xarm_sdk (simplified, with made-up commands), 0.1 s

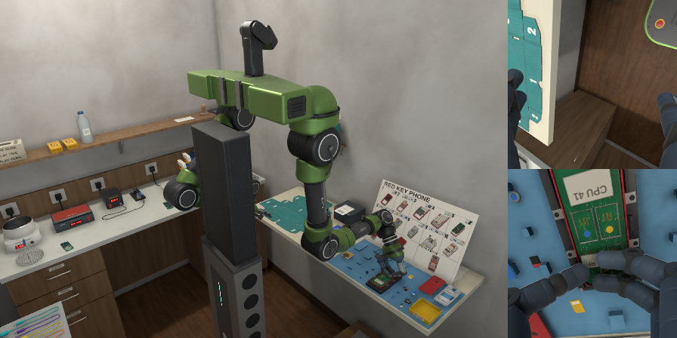R 449 -296 928, 0 -7 -100, 9 99 -7, 3, tips 0 -11 130, 12 12 132, -12 7 130. L 160 232 1010, 45 6 -89, -88 -13 -45, 126, tips 0 75 145, 12 -74 147, -12 -74 147. Base. Camera -588 -930 1931, 49 77 -41, 83 -56 -6
right.set_servo_cartesian([449.1, -295.7, 927.7, -176.2, 0.2, 174.7])
right.set_gripper_position(23)
right.move_thumb(0.0, -11.3, 130.4)
right.move_index(11.5, 11.9, 131.8)
right.move_middle(-11.5, 6.6, 129.8)
left.set_servo_cartesian([159.9, 232.0, 1010.3, -153.1, 0.0, -81.9])
left.set_gripper_position(850)
left.move_thumb(0.0, 75.2, 145.4)
left.move_index(11.5, -74.1, 146.5)
left.move_middle(-11.5, -74.1, 146.5)
base.move(0.0, 0.0, 0.0)

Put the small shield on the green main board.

right.set_servo_cartesian([449.1, -295.7, 927.6, -176.2, 0.2, 174.7])
right.set_gripper_position(36)
right.move_thumb(0.0, -12.8, 130.4)
right.move_index(11.5, 13.4, 131.8)
right.move_middle(-11.5, 8.6, 129.8)
left.set_servo_cartesian([159.8, 232.1, 1010.3, -153.1, 0.1, -81.9])
